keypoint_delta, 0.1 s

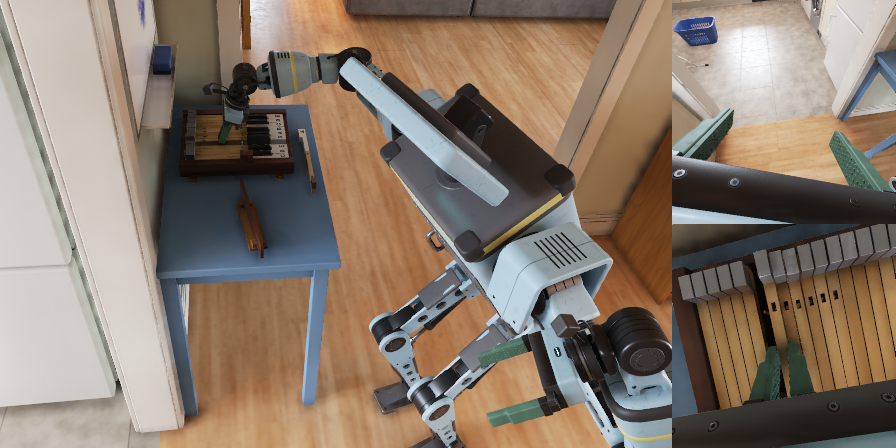R -258 1039 1455, -34 94 -5, -15 0 99, 11. L 290 743 461, -82 57 -3, 12 23 97, 110. Base. Camera 1095, 6 68 73, 100 -8 0

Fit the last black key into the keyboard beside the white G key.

R500499500502500487498500513 L500500500 B500500500
